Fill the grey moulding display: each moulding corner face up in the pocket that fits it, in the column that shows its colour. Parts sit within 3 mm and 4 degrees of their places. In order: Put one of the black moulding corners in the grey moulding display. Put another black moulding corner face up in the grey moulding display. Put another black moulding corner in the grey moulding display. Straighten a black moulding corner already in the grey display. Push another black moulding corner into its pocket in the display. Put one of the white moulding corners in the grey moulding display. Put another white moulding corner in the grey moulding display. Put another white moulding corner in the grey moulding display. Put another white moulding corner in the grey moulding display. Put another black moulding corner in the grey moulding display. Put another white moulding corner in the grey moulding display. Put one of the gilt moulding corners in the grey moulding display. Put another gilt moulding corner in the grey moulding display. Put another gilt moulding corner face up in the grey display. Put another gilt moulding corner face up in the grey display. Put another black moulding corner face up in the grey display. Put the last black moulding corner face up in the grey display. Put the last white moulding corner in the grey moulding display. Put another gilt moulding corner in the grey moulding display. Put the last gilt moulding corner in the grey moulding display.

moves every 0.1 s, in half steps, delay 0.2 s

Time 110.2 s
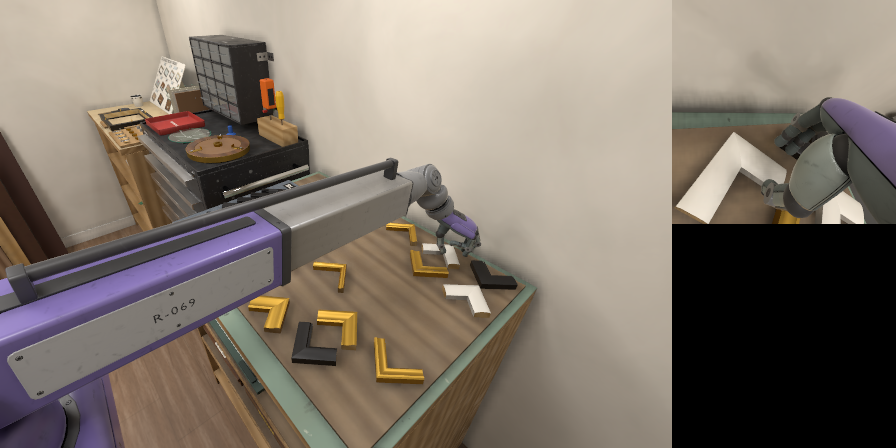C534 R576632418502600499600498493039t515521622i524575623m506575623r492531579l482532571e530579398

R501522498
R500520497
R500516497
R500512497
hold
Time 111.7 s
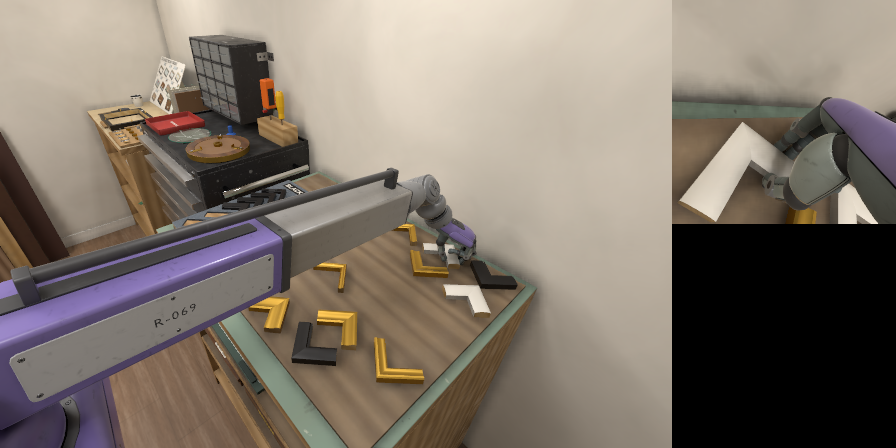C534 R577638418502600499600498493026t516527623i521568623m504568625r492531579l482532571e530585398

Rt501522493i499490498
hold
hold
R500480497
R492458497
R462442495
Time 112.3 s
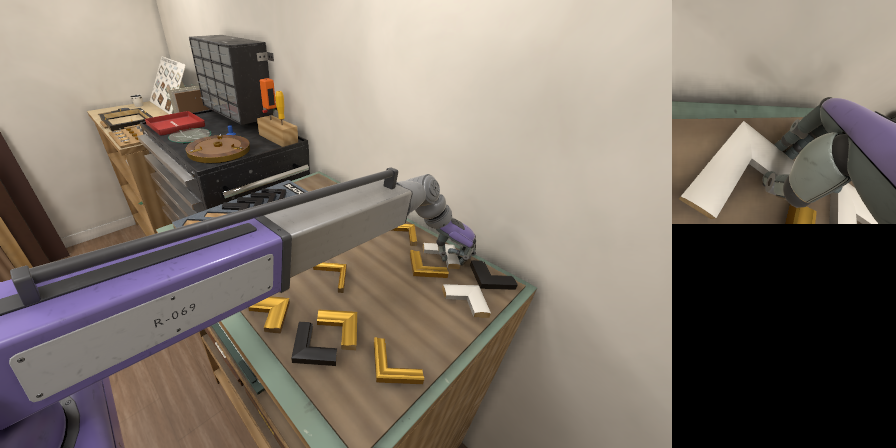C534 R577638418502600499600498493025t516529624i521569623m504569625r492531579l482532571e530585398

R427442493
R398456489500498500500
R384478488
R376490489502498501500
R373496489
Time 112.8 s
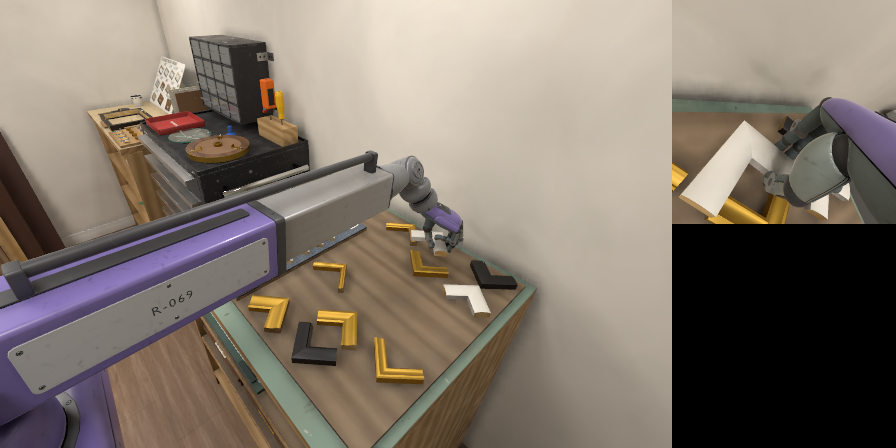C534 R563626416502600499600498494025t516529624i521569623m504569625r492531579l482532571e517574396

R374498488
R374498488499498502500
R372498488
R372500488499498502500
R374500488
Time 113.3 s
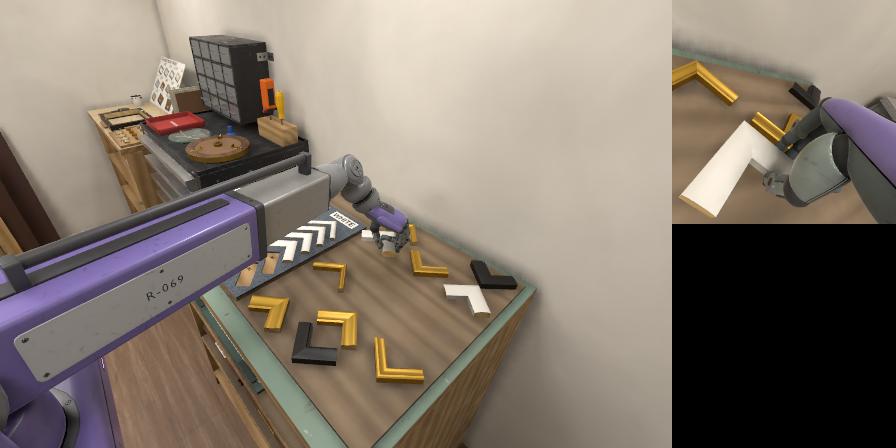C534 R529625414502600500600498495025t516529624i521569623m504569625r492531579l482532571e486573391

R376500489499498502500
R374500488
R372500488
R376500489500498503500
R376500489
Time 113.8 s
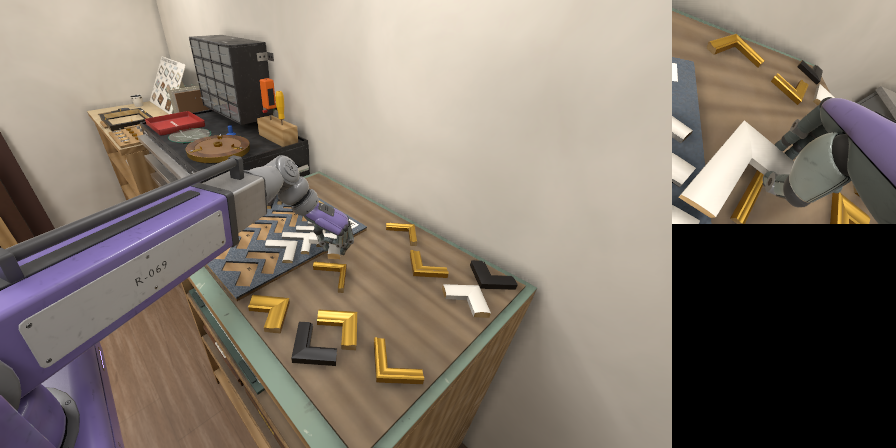C534 R495625411502600499600498496025t516529624i521569623m504569625r492531579l482532571e456573385

R383506489499498502500
R396512491
R421518494
R451522497
R477518498
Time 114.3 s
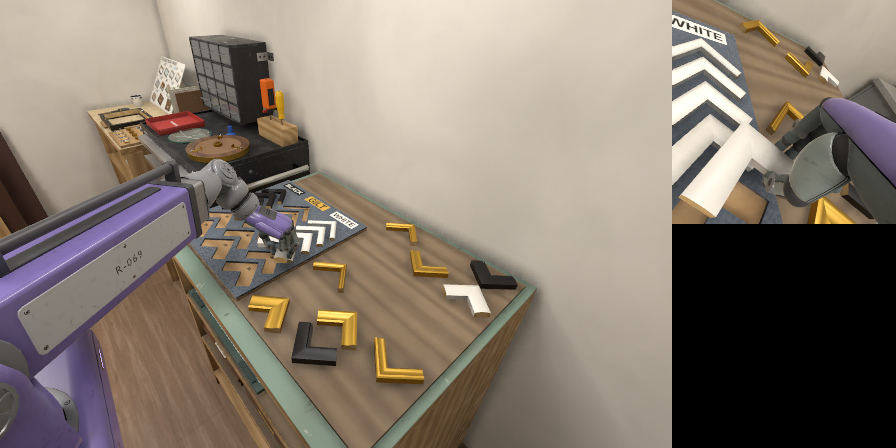C534 R464627408502600499600498498025t517529624i521569623m504569625r492531579l482532571e430574381

R494506498
hold
hold
hold
hold
hold
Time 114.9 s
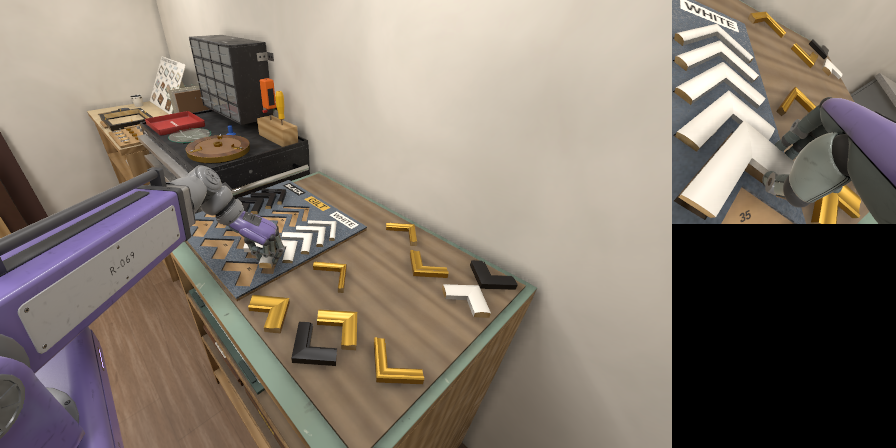C534 R457630408502600499600498498025t517529624i521569623m504569625r492531579l482532571e425576380

R503500500
hold
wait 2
R500508497503498500500
R500518497
R500520497
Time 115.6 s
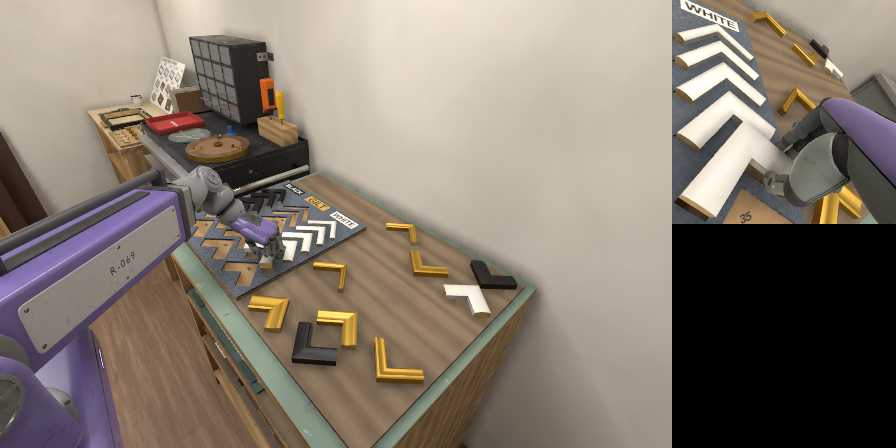C534 R457630408502600499600498498025t517529624i521569623m504569625r492531579l482532571e425576381

R501516498
R501510498
R501506498
hold
hold
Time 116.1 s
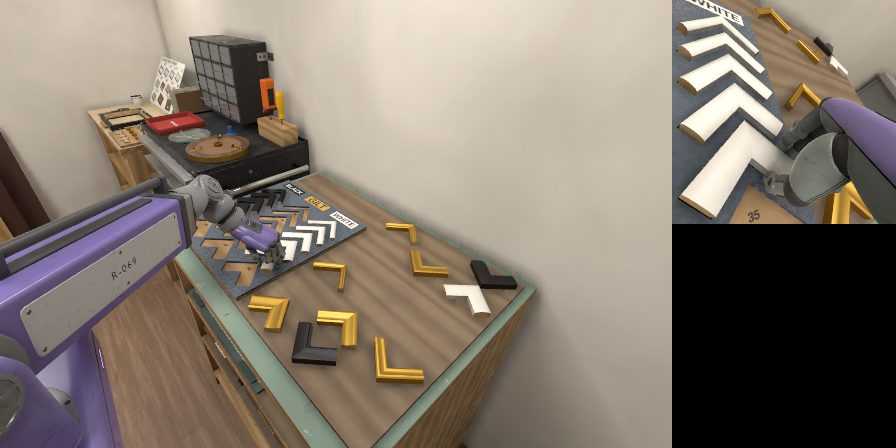C534 R457635408502600500600498499025t517529624i521569623m504569625r492531579l482532571e425580380

hold
R501500498t499502499i500495499m500495499
R501502498t501500500i500501500m500499500
Rt500499500m500501500
Ri500501500
Ri500501500m500502500
Rt500499500
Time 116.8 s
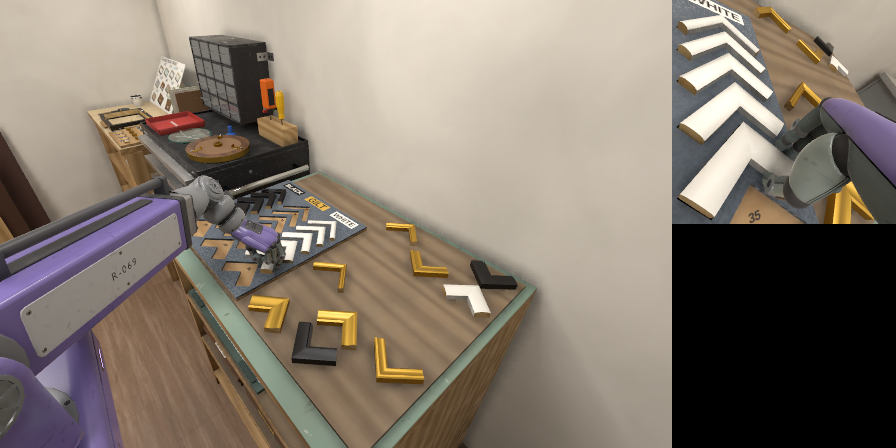C534 R457635408502600500600498499027t517528624i521571623m503569626r492531579l482532571e425581380

Rt500494499i499504499m500505499
Rt499491499i501505500m501507498
Rt499492499i502503500m502505498
Rt498494499i502499500m502500498
Ri502497500m502497499
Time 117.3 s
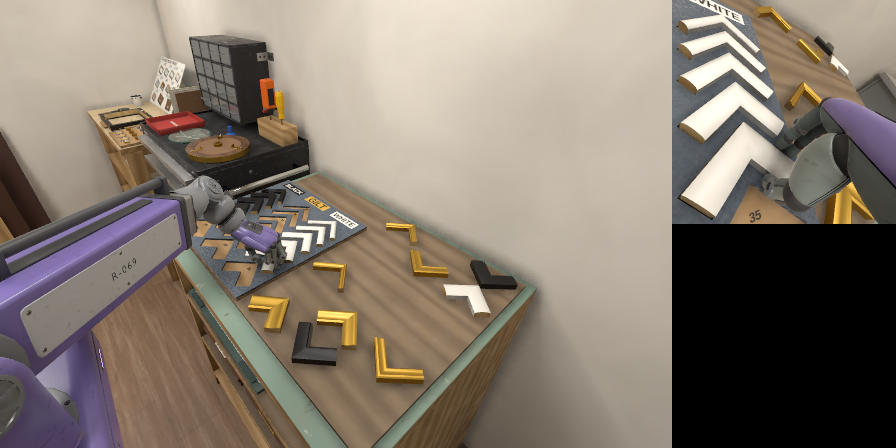C534 R457635408502600500600498499035t516524623i521575623m504574624r492531579l482532571e425581380

Rt499502500m501497500
Rt500504500i501498500
Rm500499500
hold
R501496498t500499500i500501500m500501500
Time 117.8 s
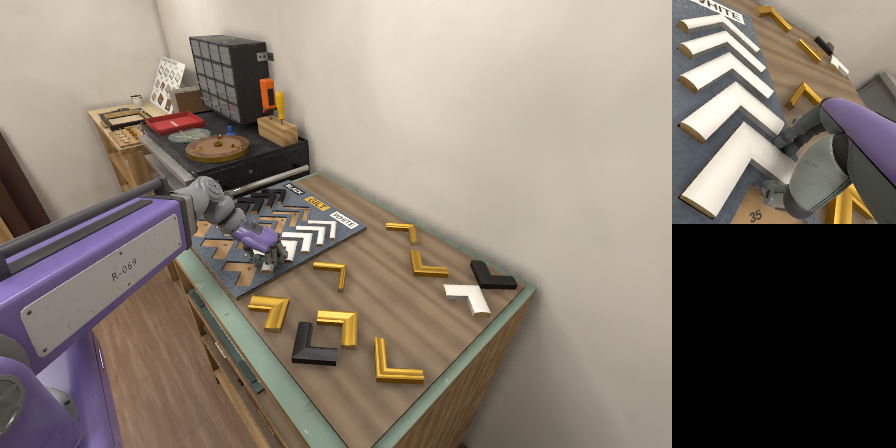C534 R457636408502600500600498499037t515521622i524573623m506573623r492531579l482532571e425581380

R501486496t500499500m500501500
R501476496
R501464496
R509458494
R540466491
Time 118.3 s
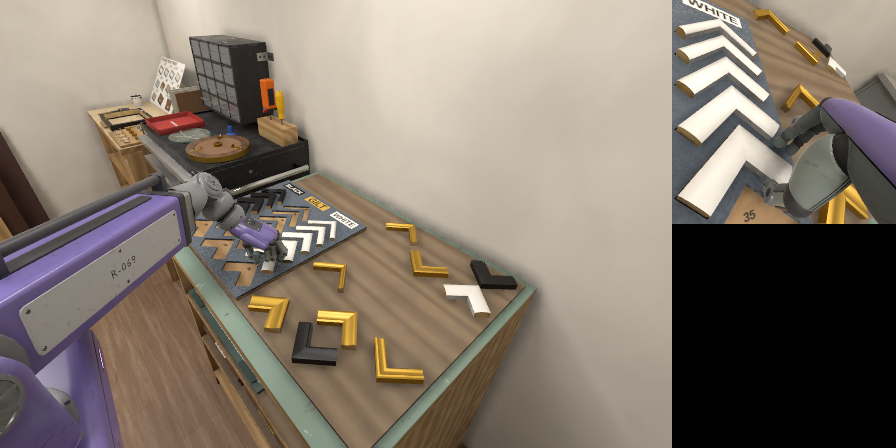C534 R457632408502600500600498499037t515521622i524573623m506574623r492531579l482532571e425579379

R574480488500504500500
R597490483500506500500
R611492477501506498500
R616496476500506497500
R615502475500506497500
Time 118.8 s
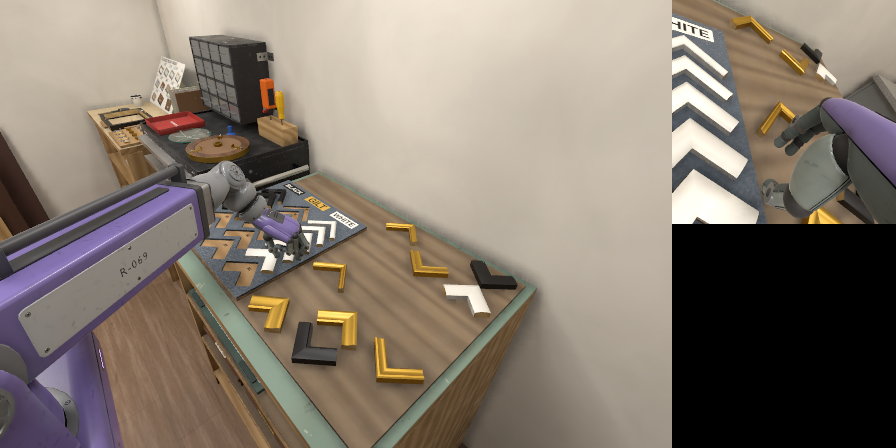C534 R474626405501600500600499496037t515521622i524573623m506574623r492531579l482532571e436573378

R606510477501506498500
R590516480501506498500
R561524486
R536528491500502497500
R516518494
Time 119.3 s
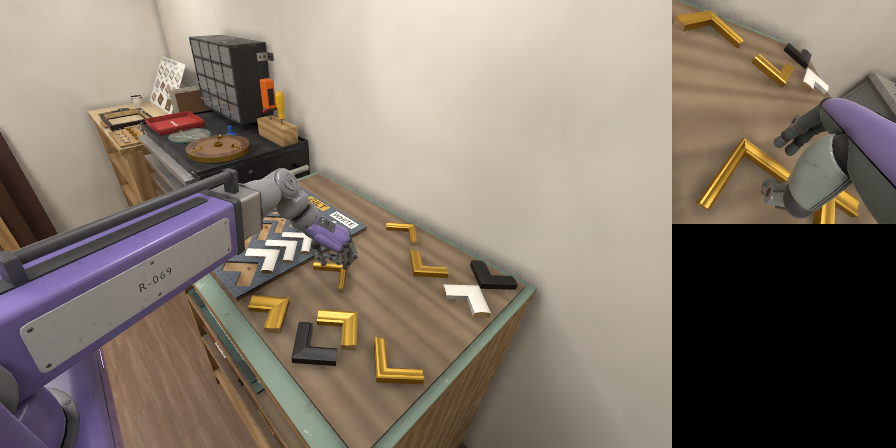C534 R501628400502600500600498491037t515521622i524573623m506574623r492531579l482532571e459575376

hold
hold
hold
hold
R500510497t500502500i500495500m500498500
R500522497t500505500i500493500m500495500
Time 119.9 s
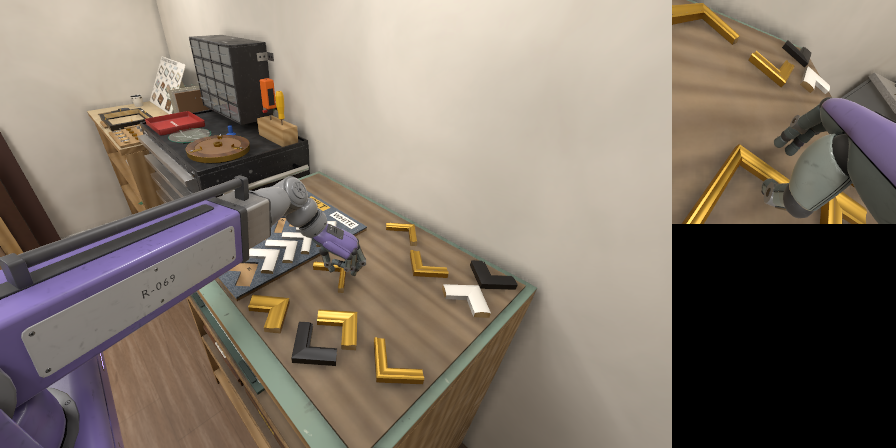C534 R504632399503600500599497490037t515521622i524573623m506574623r492531579l482532571e463578376

R501526498m500495500
R501522498t500504500m500495500
R500516497i500498499m500498499
R500512497t501509498i499495499m500495499r500499497l501500498
Rt500502500i500501500m500499500r500500499l500501500
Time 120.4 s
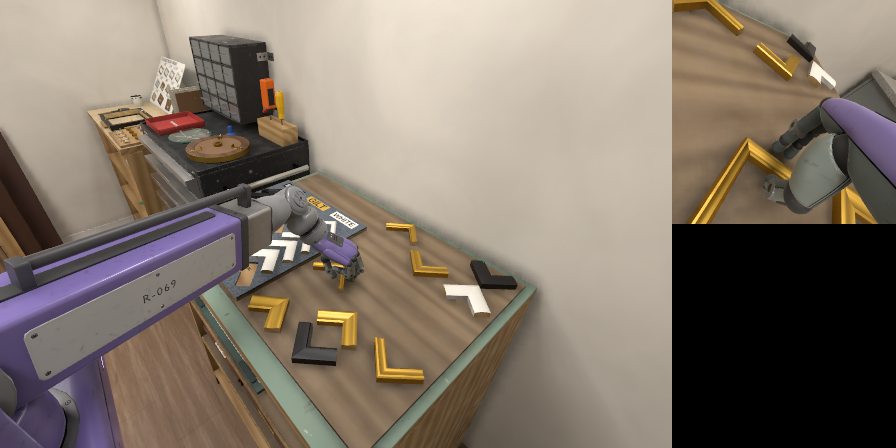C534 R504637399503600500599497490026t515526622i524567623m506568623r492531579l482532571e463582376

Rt500503499i500499500m500498500
Rt499497501i500503501m500502501
hold
Rt501506501i498494499m498493500
Rt501509500i498492498m498493500
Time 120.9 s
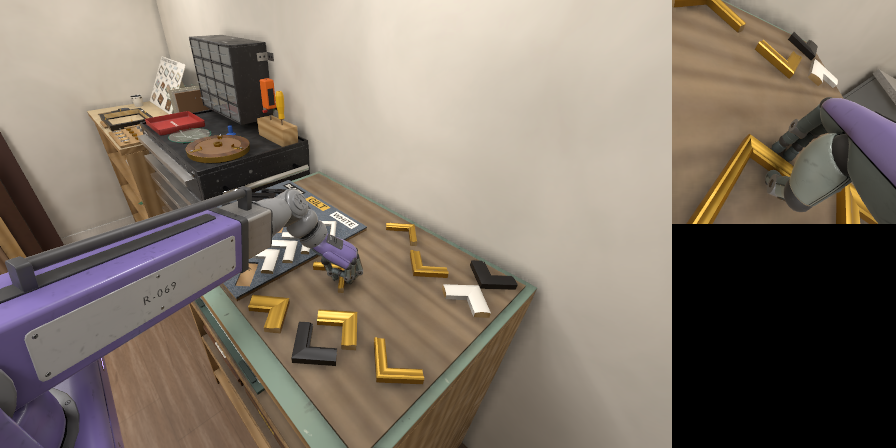C534 R504639399503600500599497490021t515530621i524566623m506566623r492532578l481533570e463584376

Ri498492498m498493500
Rt500506500i499494499m500494500
Rt501510499i499494499m500493500
Rt501514497m500492499
Rt501517495i499491498m500489497
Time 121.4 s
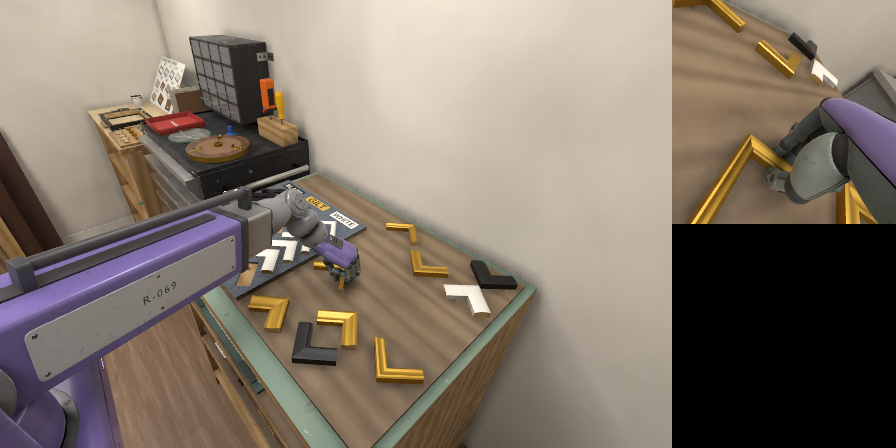C534 R504638399503600500599497490010t516534623i521560622m504559624r492532578l481533570e463584376

Rt502519493i499490497m501488494
Rt501518493m501489494
Ri500490497m501489495
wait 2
R501480498
R498458503
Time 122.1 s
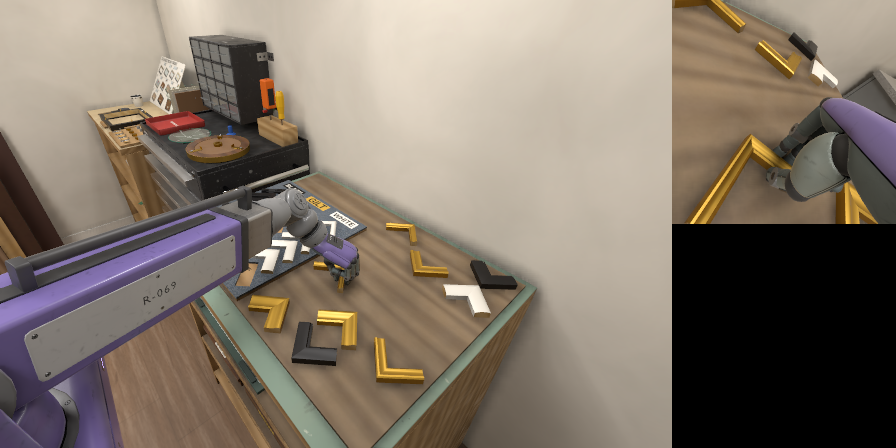C534 R504638399503600500600497490009t515535624i521559622m503558625r492532578l481533570e463584376

R487444530
R475444560500498500500
R467460586
R459478603500498500500
R457490611500496500500
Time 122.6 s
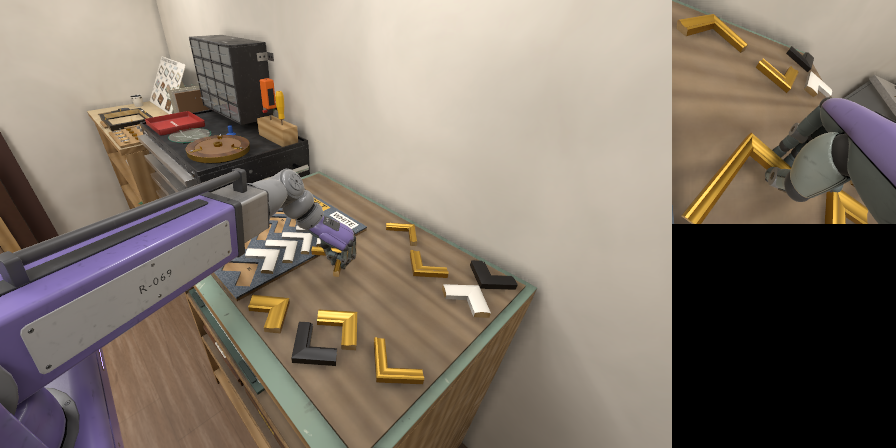C534 R501628406503600500600497491009t516535624i521559622m503558624r492532578l481533570e461575382

R454496614502496501500
R455498613502496501500
R455498610502496501500
R455498610502496501500
R455500610502496501500
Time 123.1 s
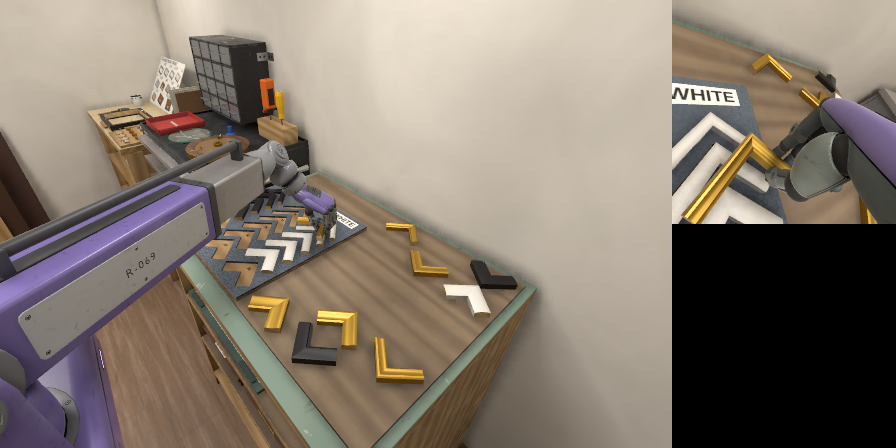C534 R489625436503600499600497494009t516535624i521559622m503557624r492532578l481533570e453573410

R459504603503496500500
R464510590503496500500
R473518564
R484522537
R493516517
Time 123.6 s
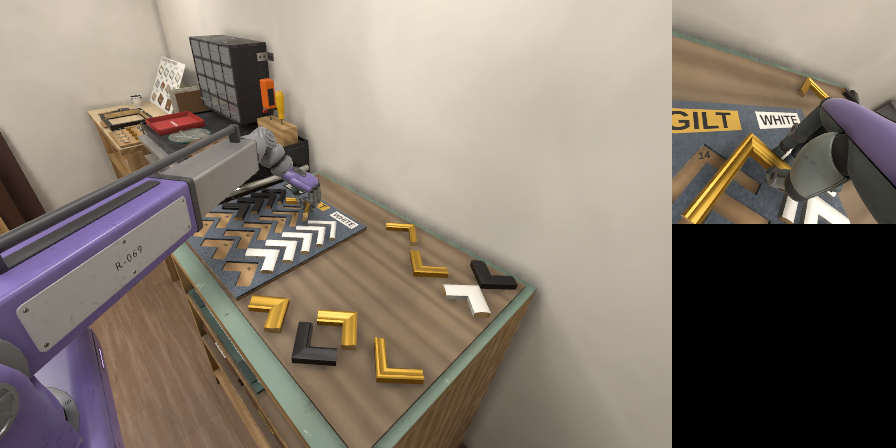C534 R478627464503600500600497497009t516535624i521559622m503557624r492532578l481533570e444575437

hold
hold
hold
R500496497500498500500
R500498497
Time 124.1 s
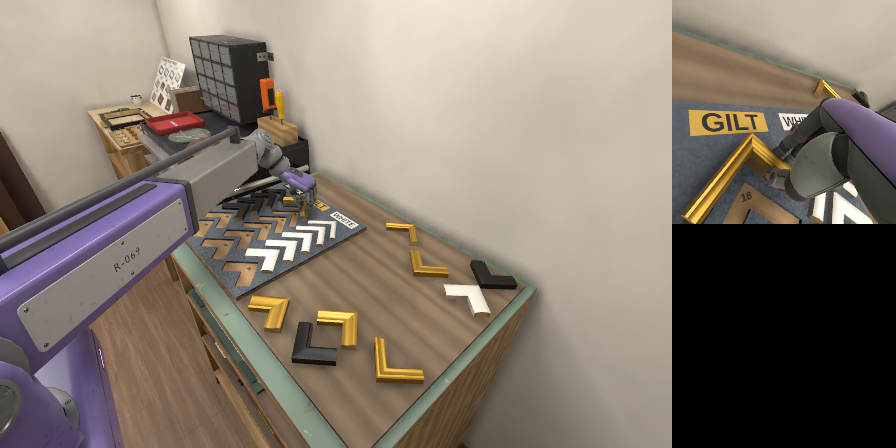C534 R475630470503600500600497497009t516535624i521559622m503557624r492532578l481533570e442578442

R501500498500498503500
R502504497501496506500
R502506497501494506500
R501506496501494506500
R502504497500494503500
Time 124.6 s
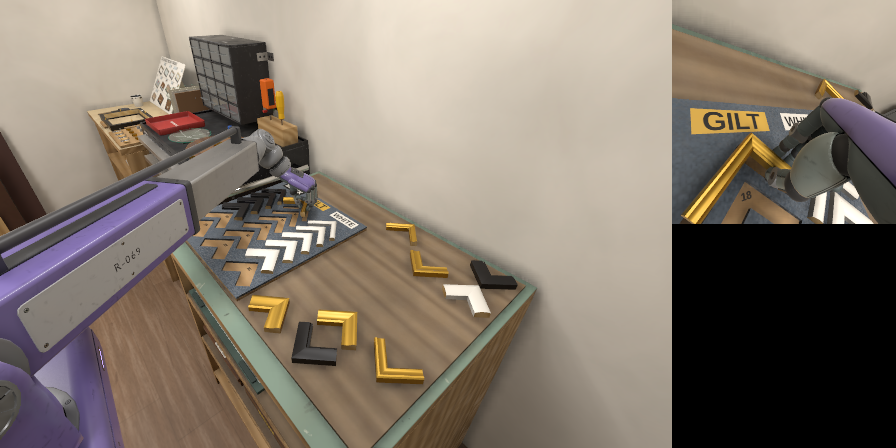C534 R476631470501600500600499499009t516535624i521559622m503557624r492532578l481533570e443578441

R502506497500496503500
R501508498500498503500
R501510498
R500508497
R500504497
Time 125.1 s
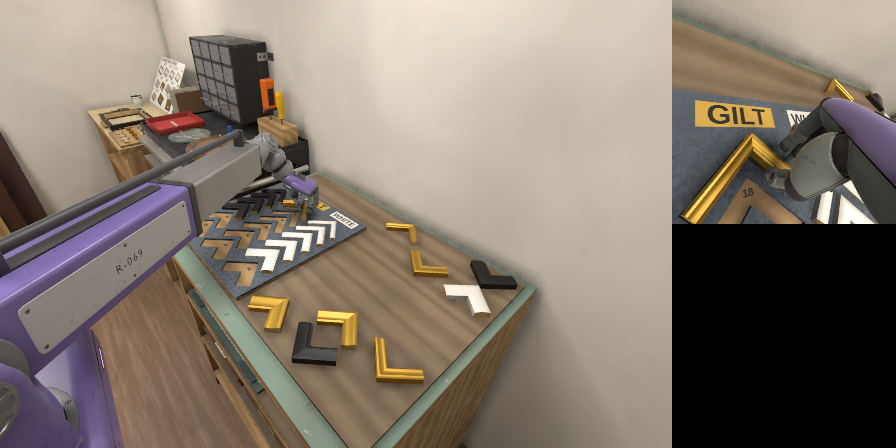C534 R476634470497600500600503504009t516535624i521559622m503557624r492532578l481533570e445580440

hold
R501500498
hold
hold
Rt498504499i500498500m501493497
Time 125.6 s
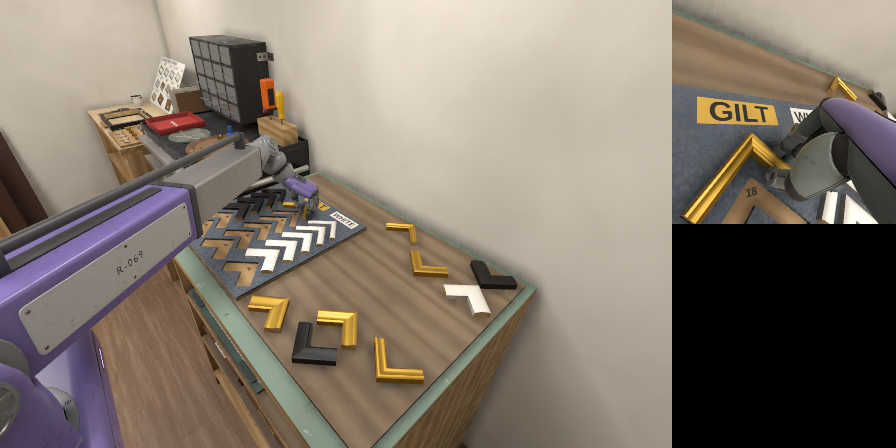C534 R476635470497600500600503504009t516534624i521559622m503557624r492532578l481533570e445581440

R500500497t499501500i500499500m500497499
Rt500501500i500501500m500501500
Rt500500499
Ri500501500m500501500
Rt500499500i500502500m500502500
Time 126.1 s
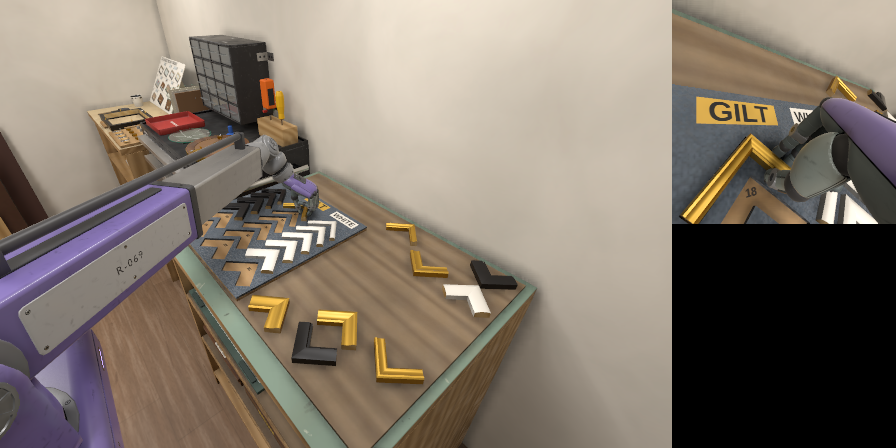C534 R476635470497600501600503504011t516533624i521560622m503558624r492532578l481533570e445581440

Rt500498500i500504500m499504500
Rt500494499i500509501m500509500
Rt499495498i501507500m501509499
Rt499498498i502503500m503508499
R501496498t499502499m503504499
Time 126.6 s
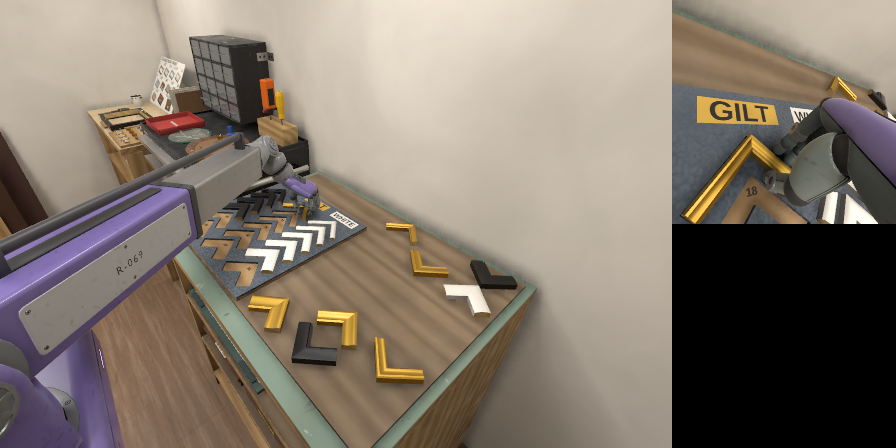C534 R476636470497600500600503504021t516529623i521567623m503563624r492532578l481533570e445581440

R501486496t500499500i501503500m503504500
R499474494t500498500m501501500
R499462494
R510456492i501500500m500499500
R549464478500502500500i500498500
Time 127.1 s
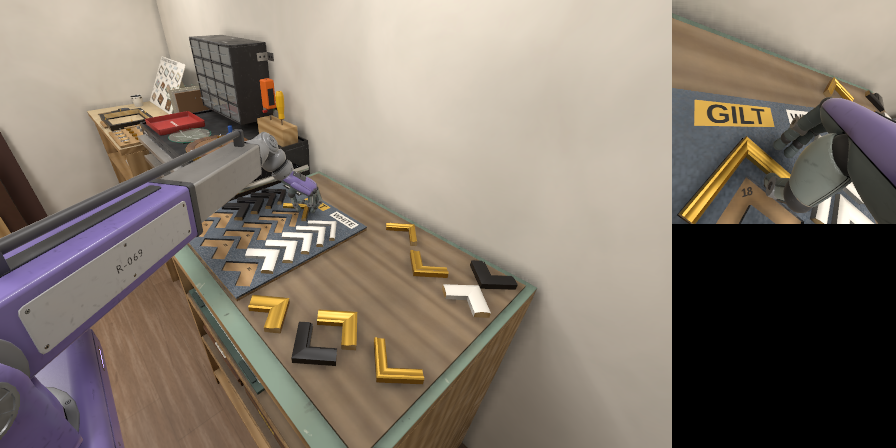C534 R476632469497600501600503504028t515527622i523571623m506570623r492532578l481533570e445579439

R589476467500504500500
R613486457500506497500i500498500
R619492452500506497500
R622494448500506497500
R620496450500506497500
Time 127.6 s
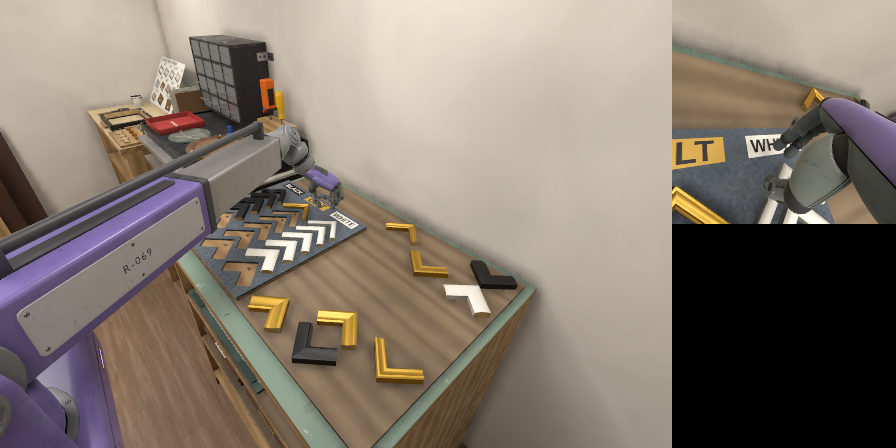C534 R496626462498600500600502501027t515527622i524569623m507569623r492532578l481533570e458573435

R623498447500506497500
R624498448501506496500
R622498448501508496500
R620502450500508497500
R612508451500506497500
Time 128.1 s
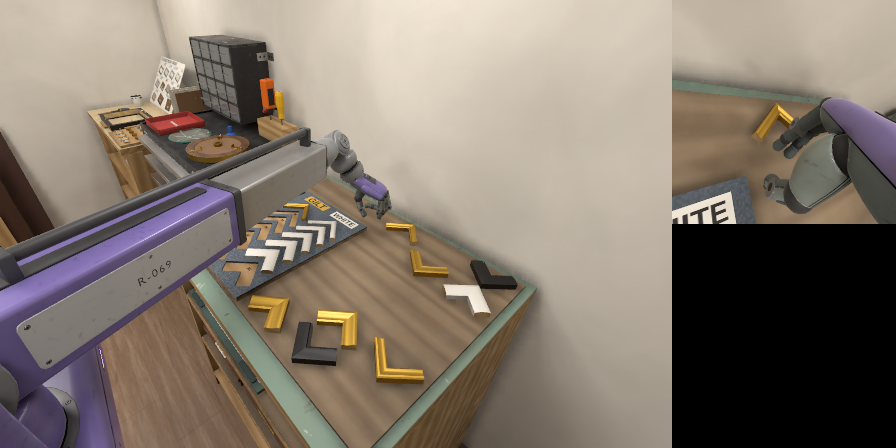C534 R529625449500600500600500495027t515527622i524568623m507569623r492532578l481533570e486573425

R599516457501504496500
R568524469500504497500
R540528481
R516518491
R503504495501500498500
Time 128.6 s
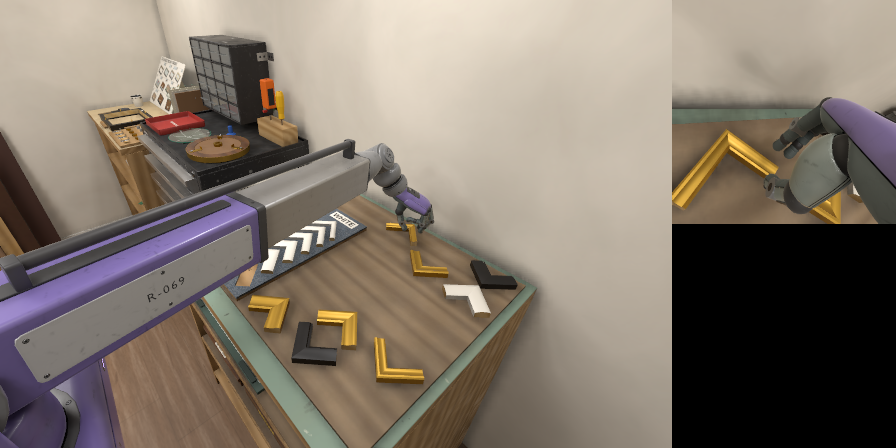C534 R554630439501600499600499490027t515527622i524568623m507569623r492532578l481533570e510577418

hold
hold
hold
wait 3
R498506496
R498518496
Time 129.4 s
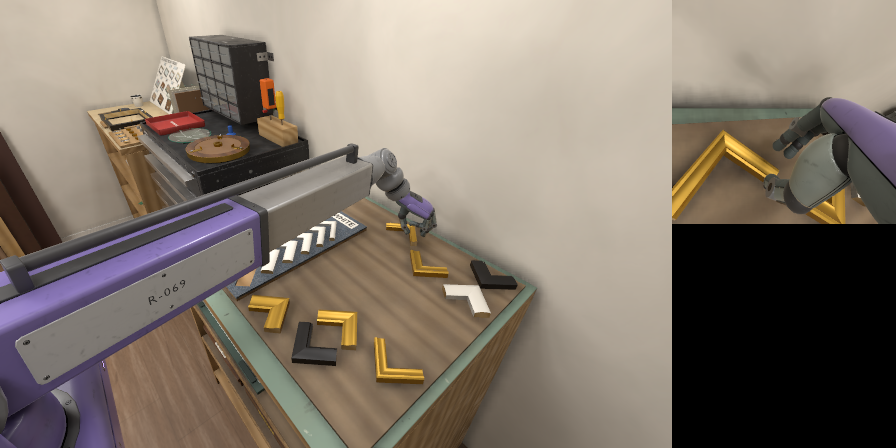C534 R555632438502600500599498490027t515527622i524568623m507569623r492532578l481533570e511579417

R500522497
R500520497
R500516497
R500510497
R500504497
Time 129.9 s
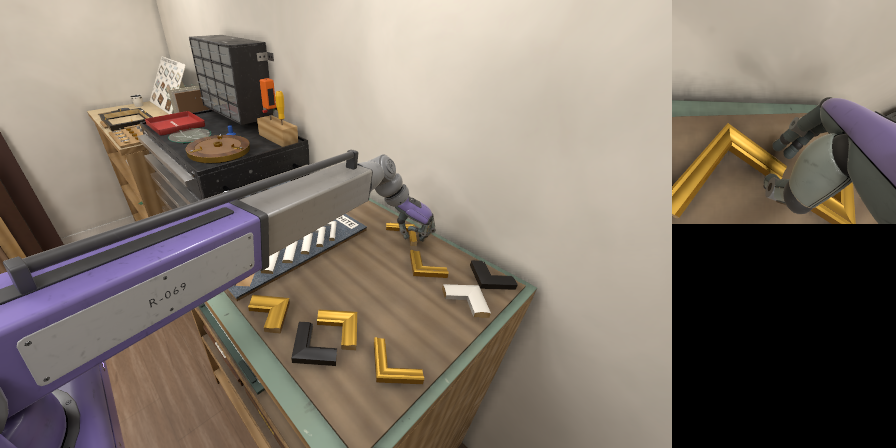C534 R555636438502600500600498490027t515527622i524568623m507569623r492532578l481533570e511583417

hold
hold
hold
Rt501510501i498494500m497493501
Rt501510501
Rt501508500i498494499m498493500
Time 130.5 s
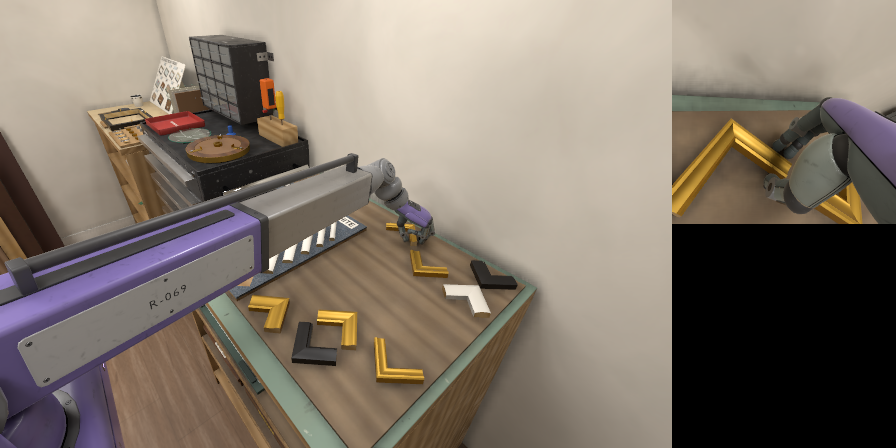C534 R555638438502600500599498490027t515527622i524568623m507569623r492532578l481533570e511585417

Rt500504499i499494499m500493499
Rt501506497i499492498m501490497
Rt501509496
Rt501513495
Rt501517494
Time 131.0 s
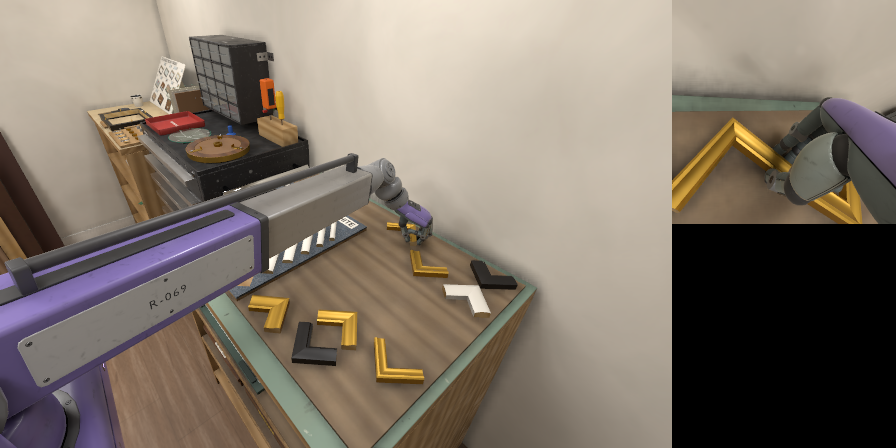C534 R555638438502600500600498490014t516532623i521562623m504561624r492532578l481533570e511585417

Rt501520493
Rt501523492
hold
hold
R500476497
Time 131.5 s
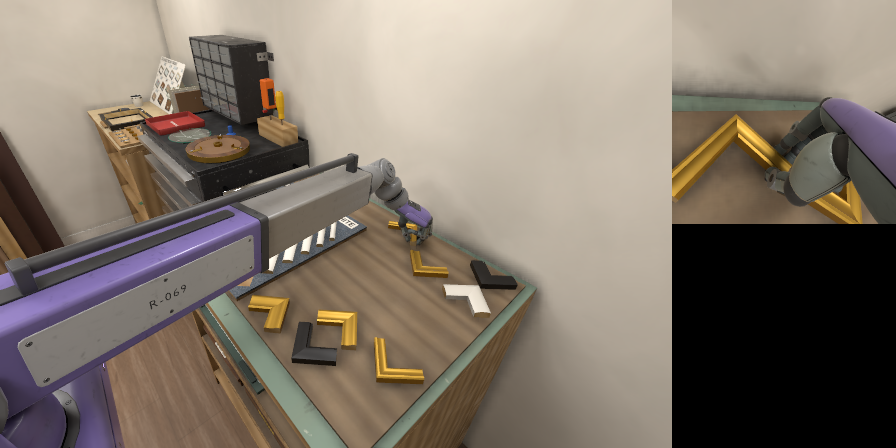C534 R555638438502600500600498490013t517534622i521563623m504561624r492532578l481533570e511585417

R494456498
R466444503
R433444512500496500500
R403456517500494500500
R389476520500494500500
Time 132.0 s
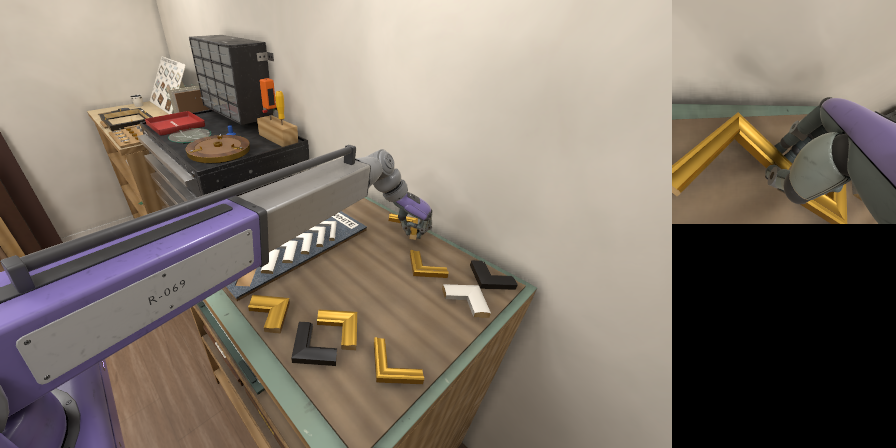C534 R552631439502600500599498490013t517536622i521564623m504562624r492532578l481533570e509578417

R382490522500494500500
R379496523500494500500
R377498522502494501500
R379498520500492503500
R380498521499492502500
